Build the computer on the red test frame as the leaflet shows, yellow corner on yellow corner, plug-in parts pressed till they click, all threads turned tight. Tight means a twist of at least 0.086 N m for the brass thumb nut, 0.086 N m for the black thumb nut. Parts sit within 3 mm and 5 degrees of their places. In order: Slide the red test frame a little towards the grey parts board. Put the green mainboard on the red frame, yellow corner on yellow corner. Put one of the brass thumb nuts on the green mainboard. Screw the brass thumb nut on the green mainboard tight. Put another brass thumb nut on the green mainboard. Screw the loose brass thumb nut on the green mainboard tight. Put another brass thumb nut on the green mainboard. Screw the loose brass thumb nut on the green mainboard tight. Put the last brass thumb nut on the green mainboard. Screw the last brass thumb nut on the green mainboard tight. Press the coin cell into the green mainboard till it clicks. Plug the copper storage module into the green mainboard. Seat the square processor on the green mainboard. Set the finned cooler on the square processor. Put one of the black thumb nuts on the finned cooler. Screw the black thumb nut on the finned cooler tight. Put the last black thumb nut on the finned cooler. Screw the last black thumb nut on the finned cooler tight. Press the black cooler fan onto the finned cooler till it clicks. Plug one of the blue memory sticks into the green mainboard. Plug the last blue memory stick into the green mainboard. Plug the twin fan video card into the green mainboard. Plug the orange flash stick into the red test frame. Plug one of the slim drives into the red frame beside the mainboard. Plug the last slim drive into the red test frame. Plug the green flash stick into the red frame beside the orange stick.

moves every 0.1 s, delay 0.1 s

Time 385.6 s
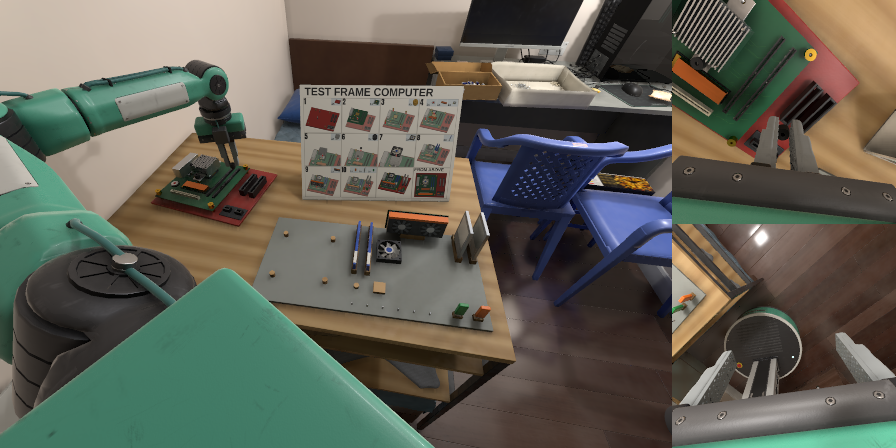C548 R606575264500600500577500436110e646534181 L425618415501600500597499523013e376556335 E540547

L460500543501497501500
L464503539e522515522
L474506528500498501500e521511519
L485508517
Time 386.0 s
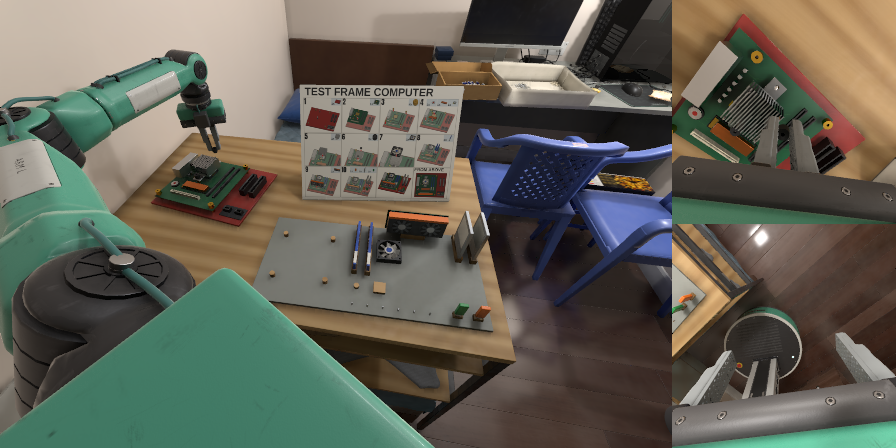C548 R606575264500600500577500436110e646534181 L408619434501600500596499527013e384562343 E540547

L494514507
L499517502
L501512499
hold
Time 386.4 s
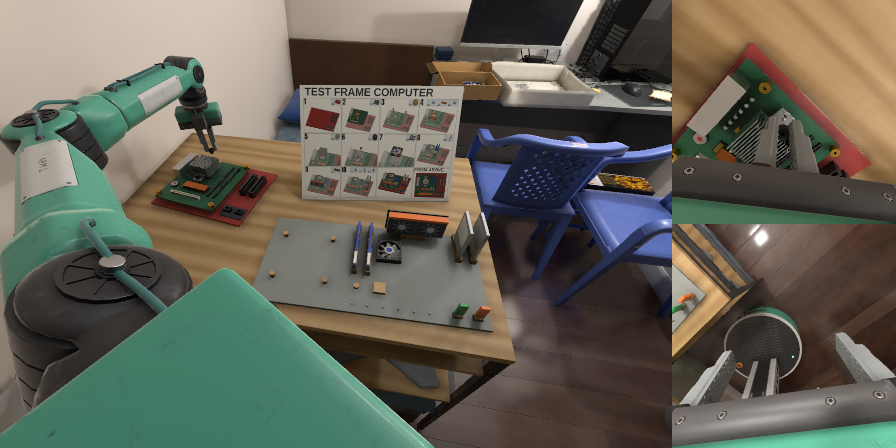C548 R606575264500600500577500436110e646534181 L404625439500600500596500528013e388564346 E540547

hold
hold
hold
L500499499
L500501499
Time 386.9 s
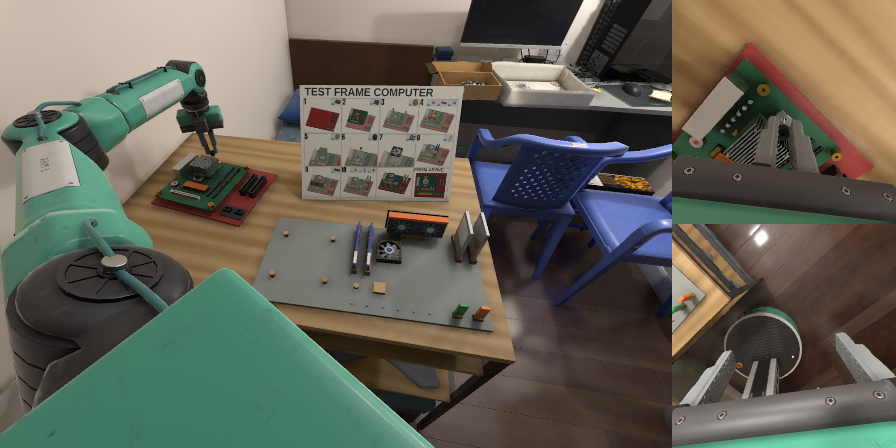C548 R606575264500600500577500436110e646534181 L404626438500600500596500528013e388565346 E540547

L501503498500500499500
L501503498
L500503498
L500503499
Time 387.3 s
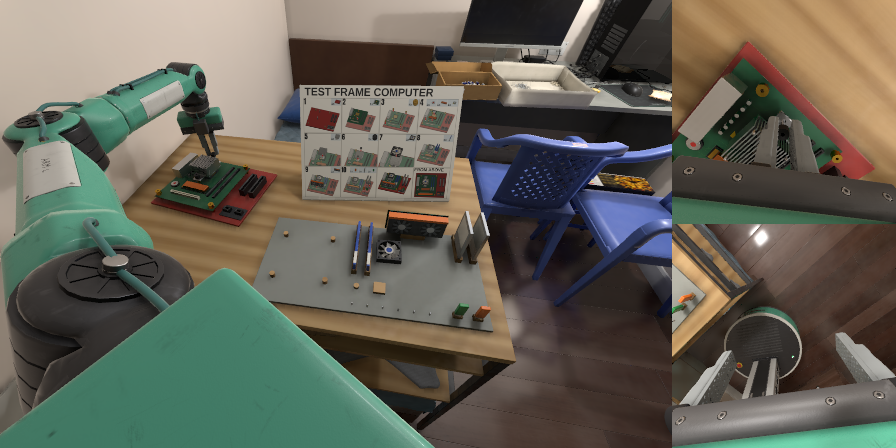C548 R606575264500600500577500436110e646534181 L404628438501600500596499528013e388565346 E540547

L500504499
L501504499
L501504498
L500503498
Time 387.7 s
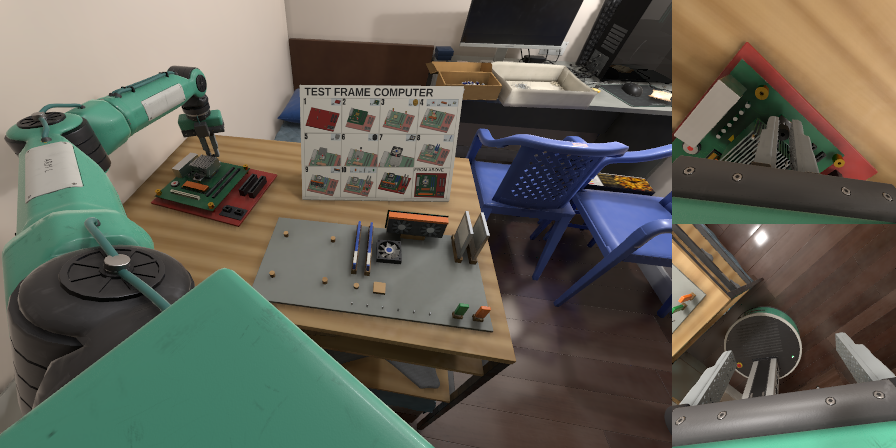C548 R606575264500600500577500436110e646534181 L404630439501600500596499528013e388565346 E540547

L500502499
L500501499
L500498498
hold
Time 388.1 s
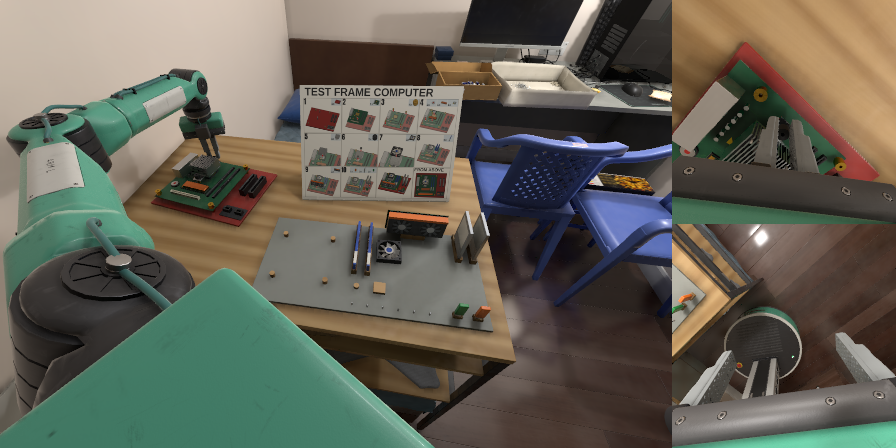C548 R606575264500600500577500436110e646534181 L404631439501600500596499528013e389566347 E540547

hold
hold
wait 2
L502498498500524500506
L504499499500548500500
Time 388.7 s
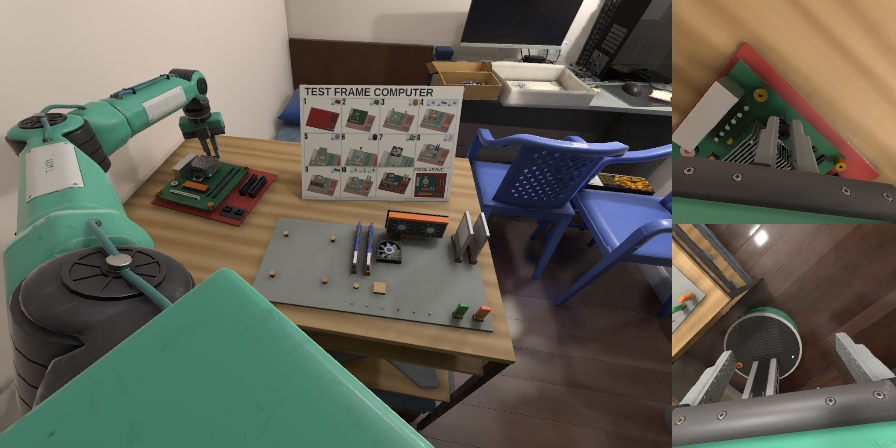C548 R606575264500600500577500436110e646534181 L404631438501600500596499528013e388566346 E540547

L504499498500558500500
L504499497500556500500
L504499497500554500500
L503499496500551500500
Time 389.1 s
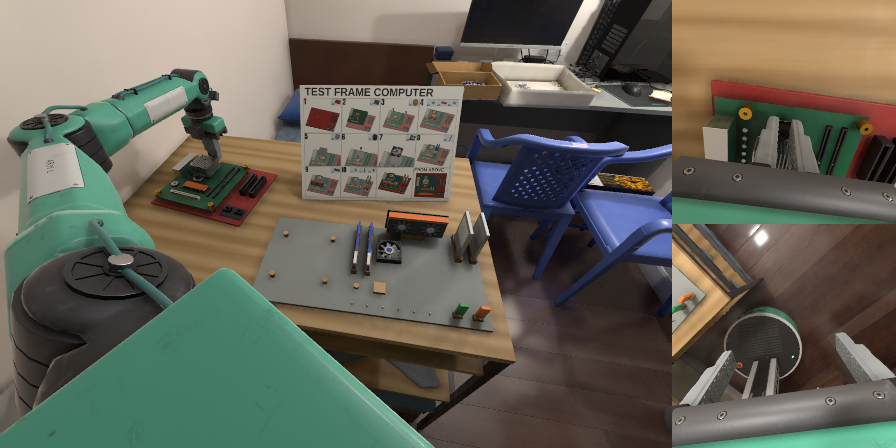C548 R606575264500600500577500436110e646534181 L405631438501600500590499456013e388566346 E540547

L502499497500533500500
L501499498500513500500
L501499498
hold
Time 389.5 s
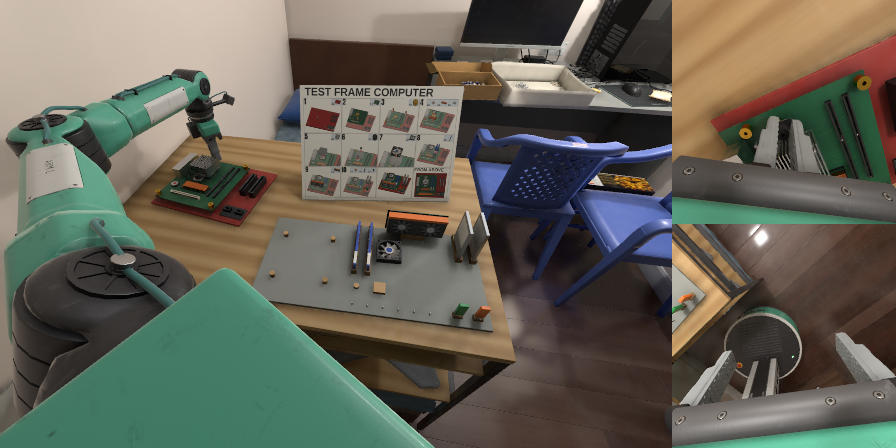C548 R606575264500600500577500436110e646534181 L406631438501600500559500419013e388566346 E540547

L501499498500499500510
L501499498500498500504
L500499499500493500500
L499498500500475500500
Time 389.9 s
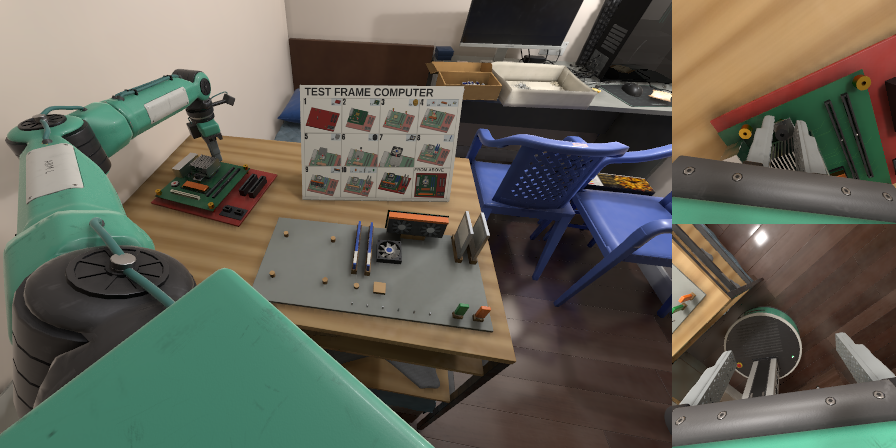C548 R606575264500600500577500436110e646534181 L406631438501600500559500420019e388566346 E540547

L498498500500456500500
L497498500500447500500
L496499500501446500500
L496499499501446500500e500498500
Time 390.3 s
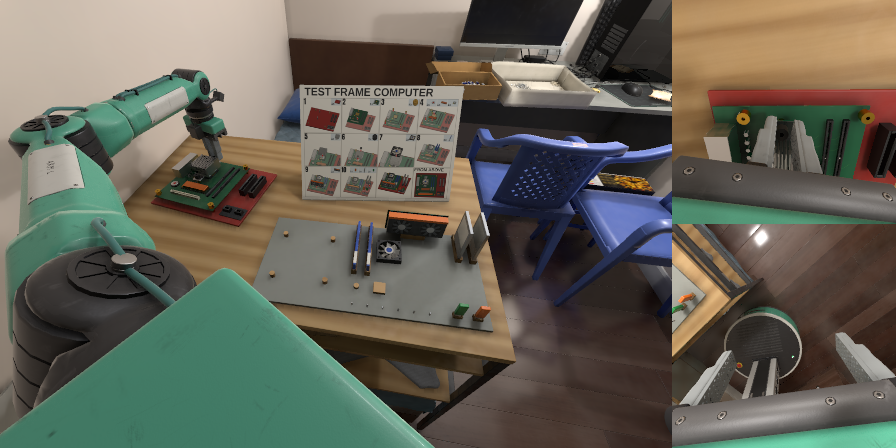C548 R606575264500600500577500436110e646534181 L405631438501600500592499461017e389567346 E540547

L497499498500449500500e501498500
L498498499500467499500
L499499499500487500500
hold
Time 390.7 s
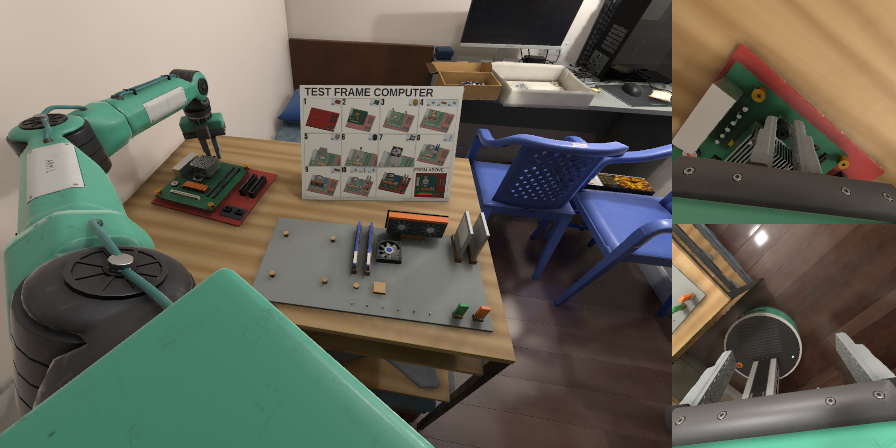C548 R606575264500600500577500436110e646534181 L404631438501600500597499526017e388566346 E540547

hold
L501498498500503500493
L501498499500508500500
L502498499500525500500
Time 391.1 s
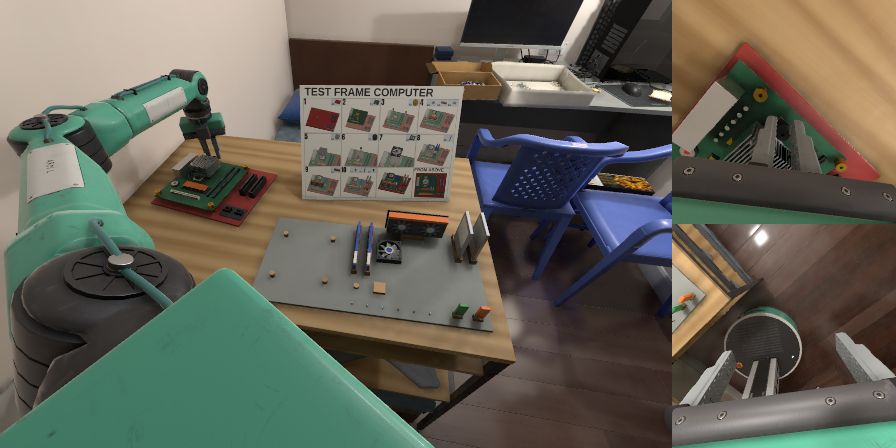C548 R606575264500600500577500436110e646534181 L404631438501600500596499527014e388566346 E540547

L503498499500543500500
L504498498500553500496
L504498498500555500505
L504498497500554500500
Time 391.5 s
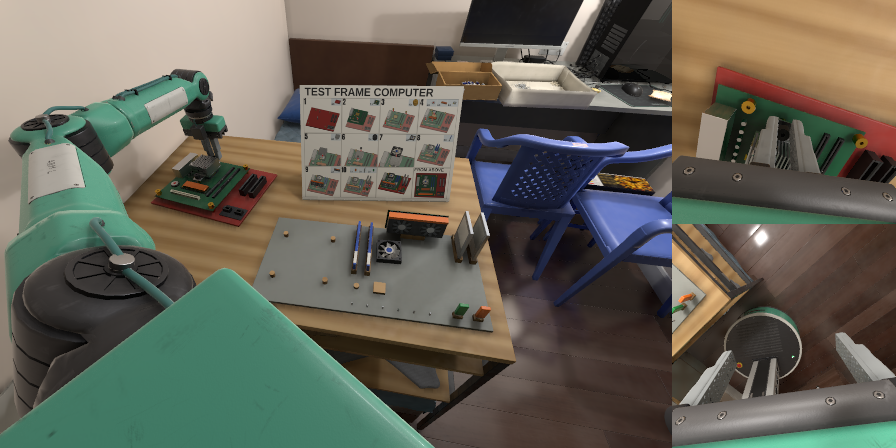C548 R606575264500600500577500436110e646534181 L405631438501600500597500475014e389566346 E540547

L503498497500551500500
L502498497500532500500
L501498498500513499500
hold
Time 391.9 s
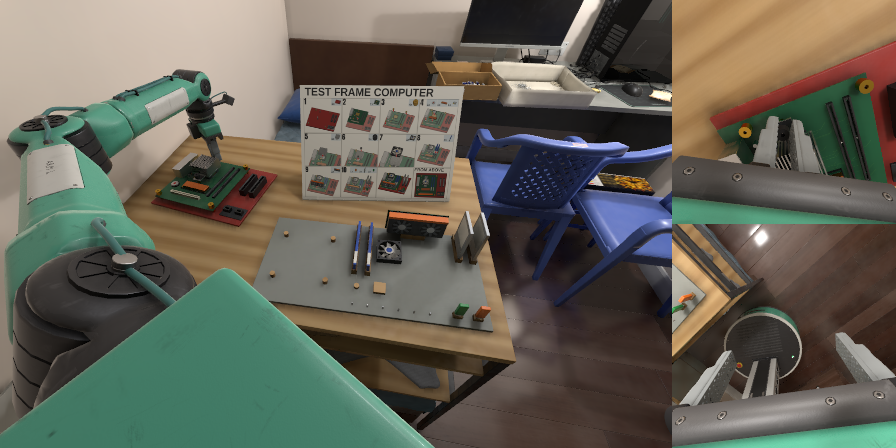C548 R606575264500600500577500436110e646534181 L406631438500600500559500420014e388566346 E540547

hold
L501498499501498500510
L501498499501493500503
L499498499500475500500
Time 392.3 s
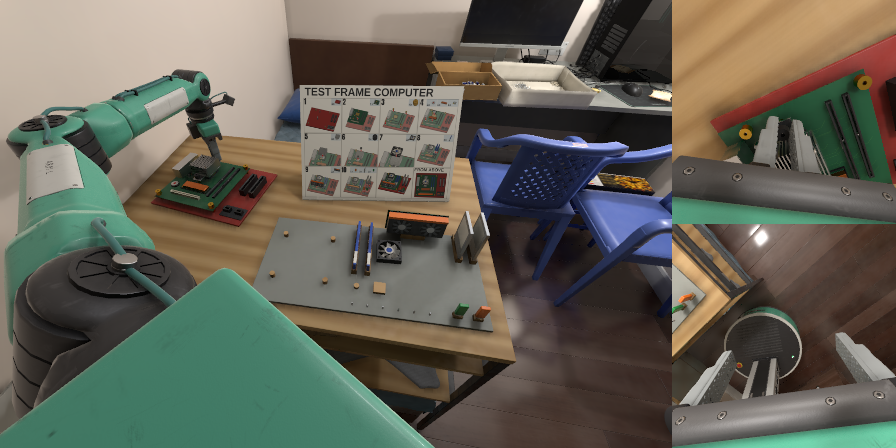C548 R606575264500600500577500436110e646534181 L406631438501600500559500420022e388566346 E540547

L497499500500456500500e503499503
L497499500500447500500
L497498500500446500500
L496498499500446500500
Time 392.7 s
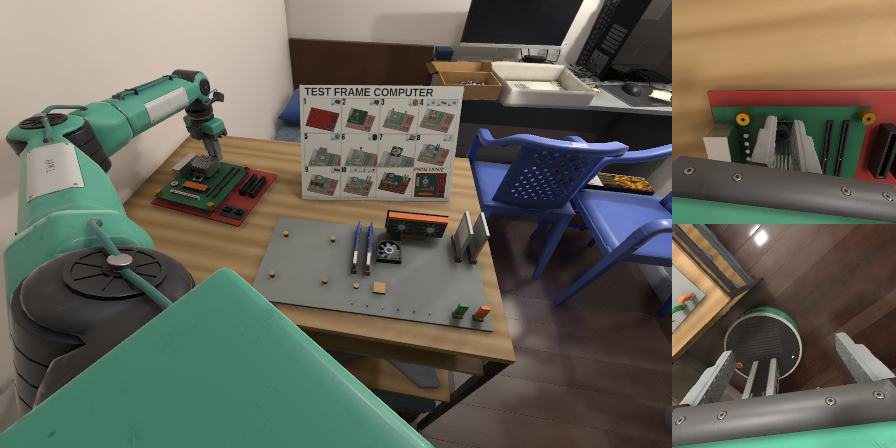C548 R606575264500600500577500436110e646534181 L405631438501600501592500461017e388566346 E540547

L496499499500449500500
L498499499500467500500
hold
L501498498500498500500
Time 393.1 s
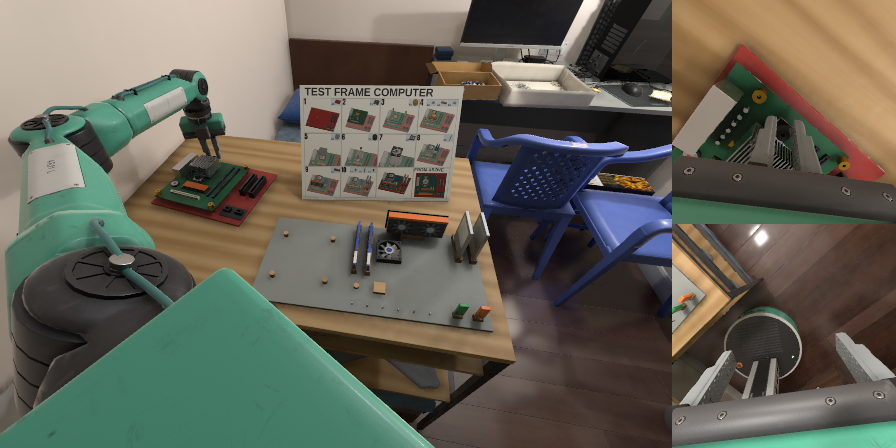C548 R606575264500600500577500436110e646534181 L404632439500600500597499526017e389566347 E540547

L500498498
hold
hold
hold
L501498499501502500493
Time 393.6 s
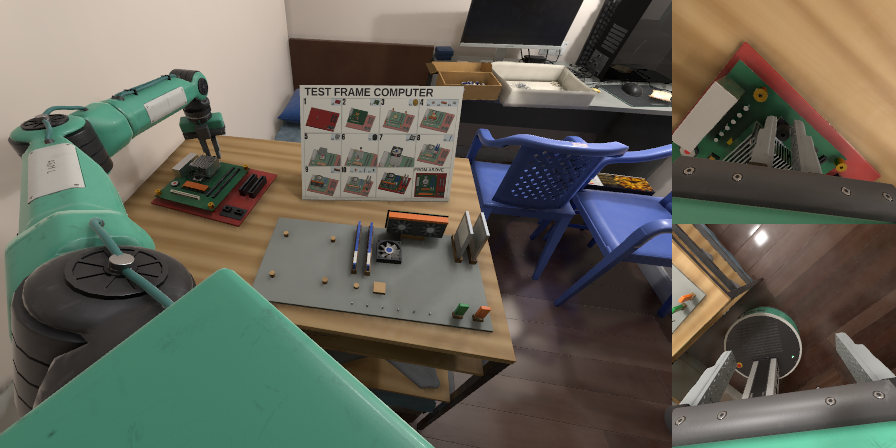C548 R606575264500600500577500436110e646534181 L404631438501600500596500528017e389566347 E540547

L501498499501507500500
L502498499500525500500
L503498498500543500500
L504498498500553500496
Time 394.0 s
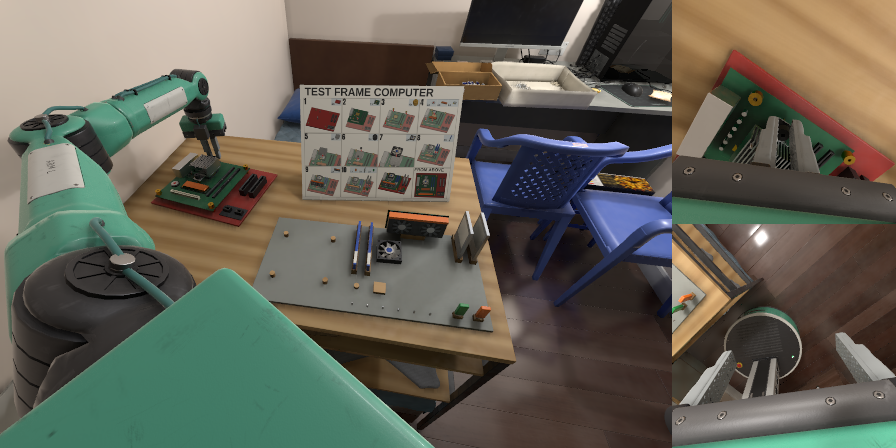C548 R606575264500600500577500436110e646534181 L404631439501600500600499504014e389566346 E540547

L504498497500555500500
L503498497500554500500
L503498496500551500500
L502498497500532500500
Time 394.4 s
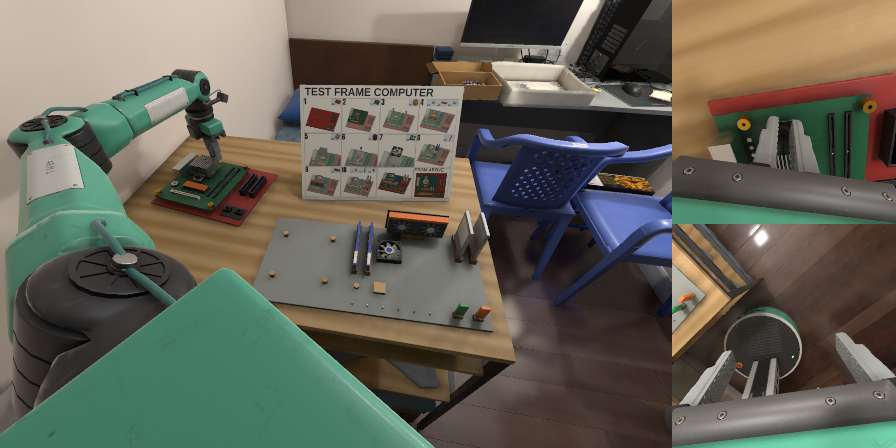C548 R606575264500600500577500436110e646534181 L405631438501600500574500432013e388567346 E540547

L501498498500513500500
hold
hold
L500498499500498500510
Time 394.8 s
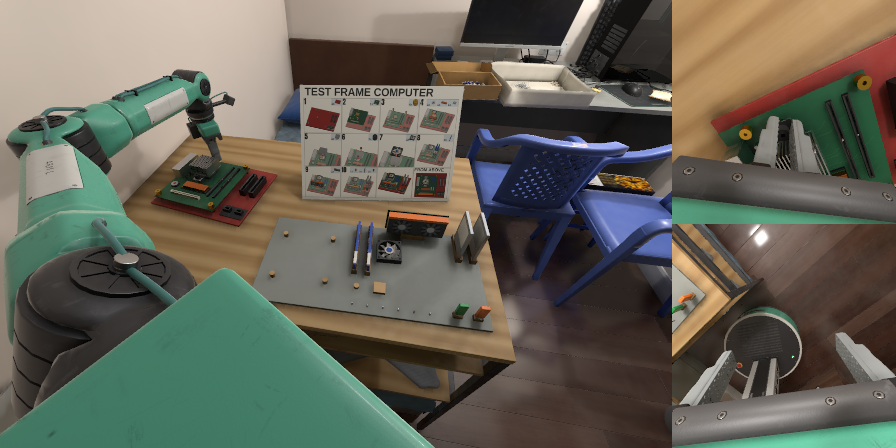C548 R606575264500600500577500436110e646534181 L406631438501600500559500419013e388567346 E540547

L500498499500492500504e502498501
L499498499500475500500
L498498500500457500500
L497499500500448500500
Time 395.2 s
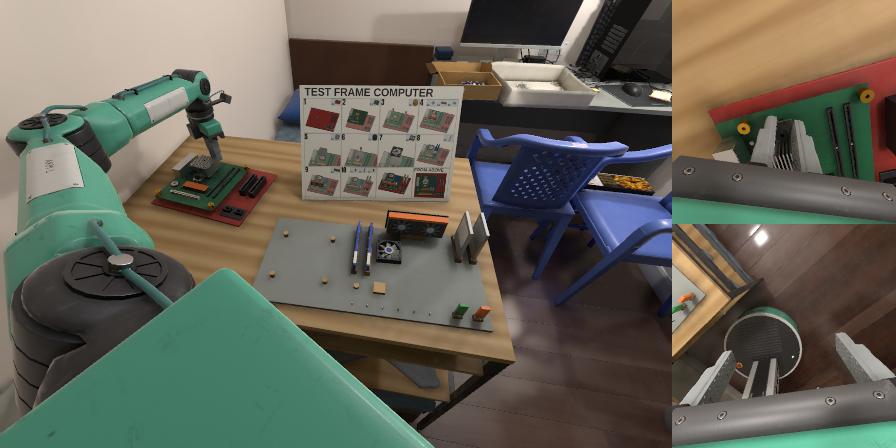C548 R606575264500600500577500436110e646534181 L405631438501600500577500436017e388566346 E540547

L497499500500446500500
L496499499500445500500
L497499499500448500500
L498498499501467500500
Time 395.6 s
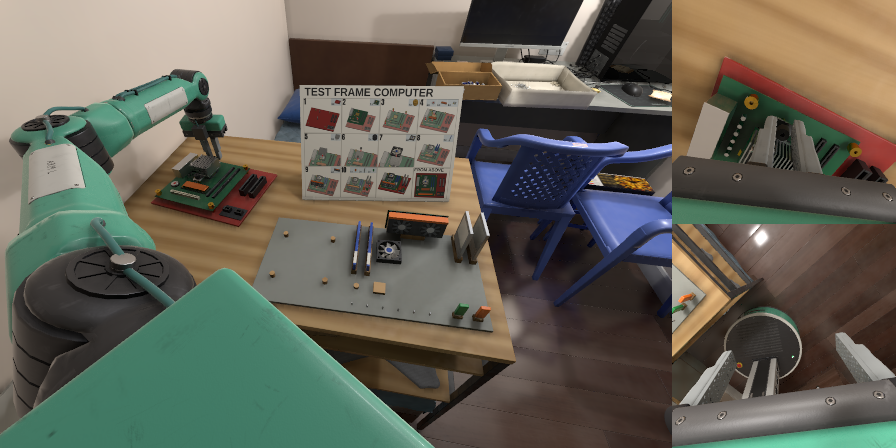C548 R606575264500600500577500436110e646534181 L404632438501600500600499508017e389567347 E540547

hold
hold
hold
L500499498500502500493
L501499498500507500500
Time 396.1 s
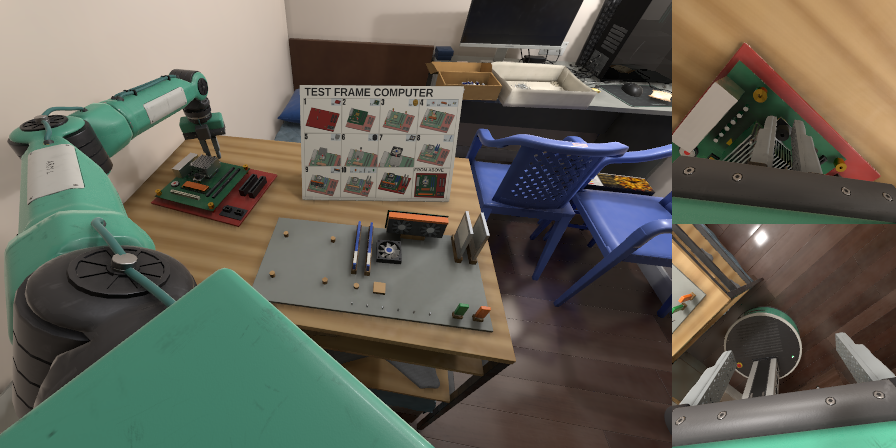C548 R606575264500600500577500436110e646534181 L404631439501600501596499528017e388567346 E540547

L502498498500525500500
L503498498500543500500
L504498498500553500500
L504498497500554500496e502498503
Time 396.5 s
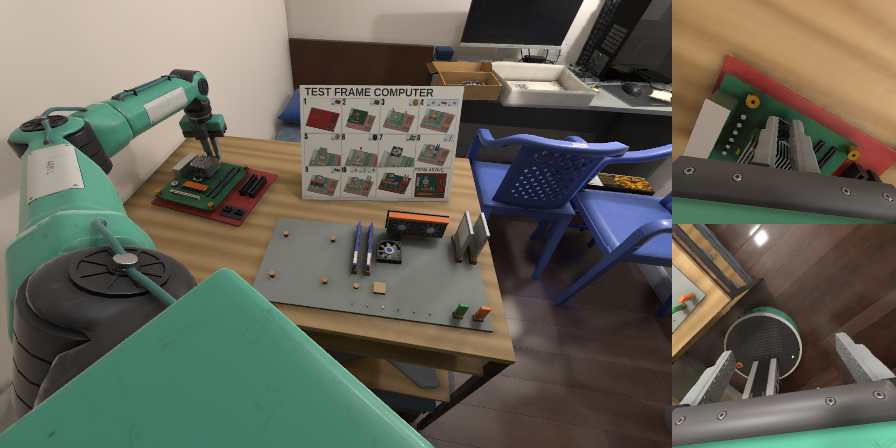C548 R606575264500600500577500436110e646534181 L404632438501600501600499494014e388567346 E540547

L503498497500554500505
L503498496500551500500
L502498497500533500500
hold
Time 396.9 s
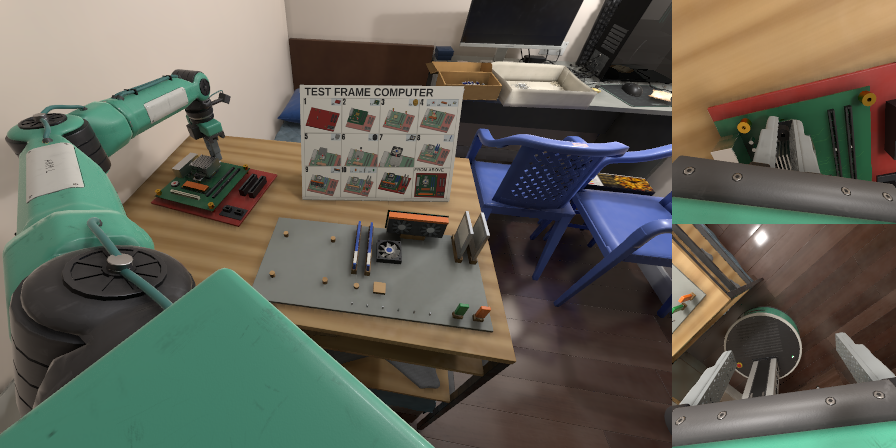C548 R606575264500600500577500436110e646534181 L406631438501600500568500426014e388566346 E540547

hold
hold
L500498499500498500510
L500498499500493500503
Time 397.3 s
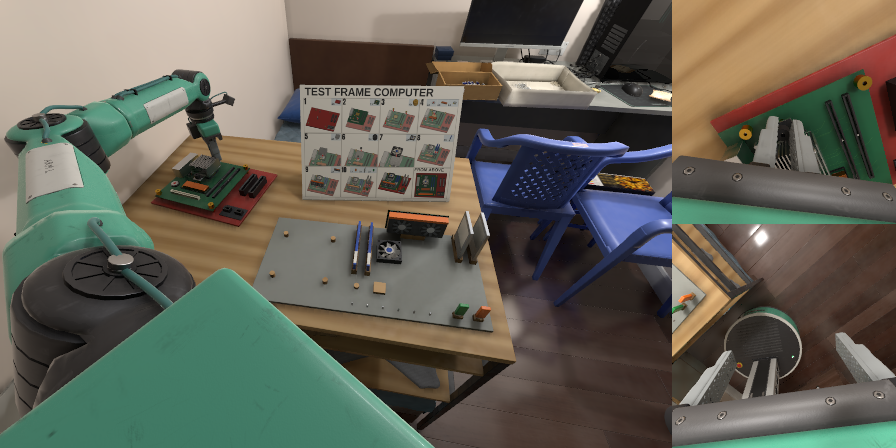C548 R606575264500600500577500436110e646534181 L406631438501600500559500419016e388566346 E540547

L499498499500475500500
L498499500500457500500
L497499500500447500500
L497499500500446500500
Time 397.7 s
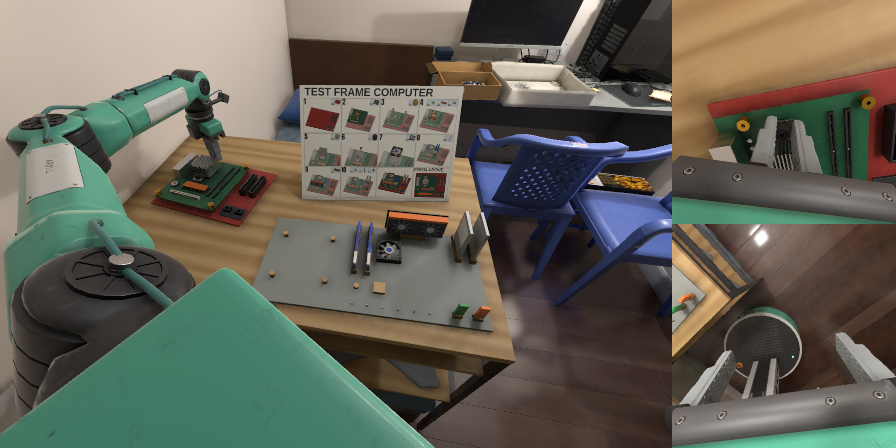C548 R606575264500600500577500436110e646534181 L405631438501600500582499443017e388566346 E540547

L497498499500446500500
L497498499500449500500
L498498498500467500500
L499499498500487500500
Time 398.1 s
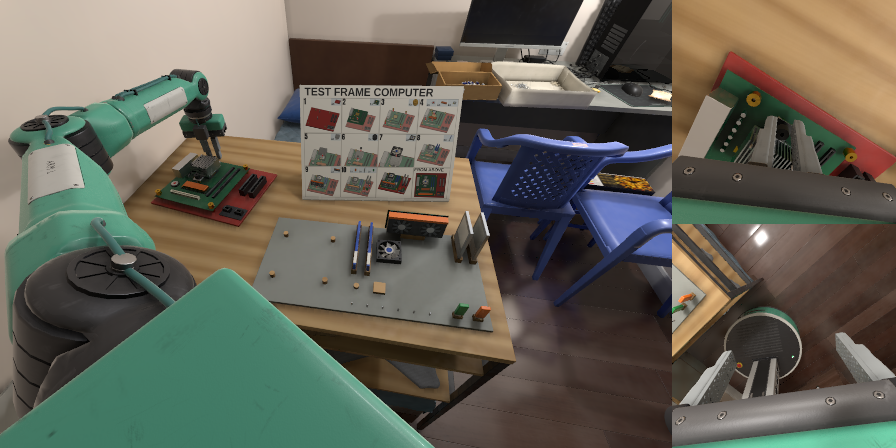C548 R606575264500600500577500436110e646534181 L404631439501600500599499517017e389567346 E540547

hold
L500498499
L501498499501501500493
L501498499501502500500
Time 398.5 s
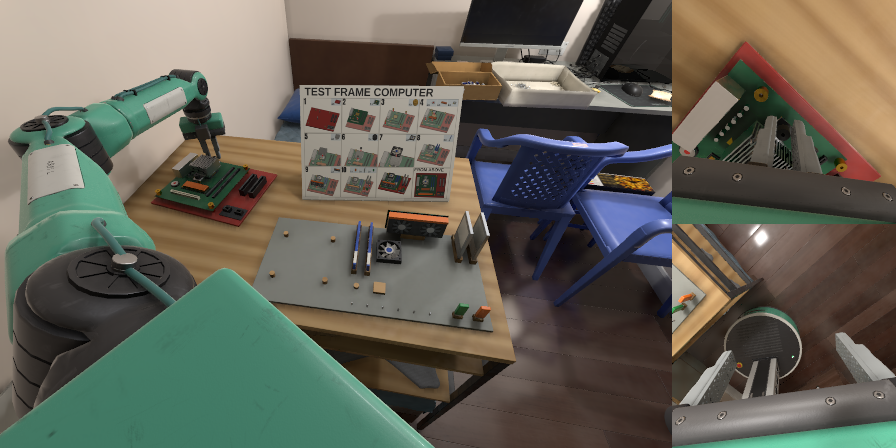C548 R606575264500600500577500436110e646534181 L404631438501600500596499528017e389567346 E540547

L501499499500507500500
L502499499500525500500
L503499499500543500496e502497501
L503499498500553500500
